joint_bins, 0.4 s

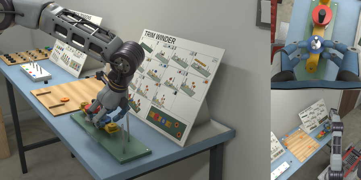R joints 137 51 66 14 89 -64, -88 -451 865, 48 11 -87, 22 -97 0, 35, tips 18 -25 131, 18 25 131, -18 25 131, -18 -25 129. Torso joints 300. Base. Camera -1006 -37 1335, 81 -47 -35, -51 -86 -4

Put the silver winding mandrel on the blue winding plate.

123 106 156 114 89 133 71 128 128 128 128 128 128 128 128 128 128 128 128 128 128 128 128
